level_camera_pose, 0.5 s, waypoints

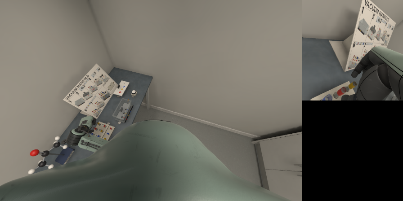R -463 779 236, -3 100 6, -32 -7 95, 31, tips 20 21 148, 19 91 150, 8 52 89, -14 49 79. Base. Camera 1749, 0 86 52, 100 0 0
R384695309497600506468493595031t500500500i500500500m500500500r500500500 B500500500

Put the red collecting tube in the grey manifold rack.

R384699309497600506468493595024t499504500i500495500r500500499 B500500501
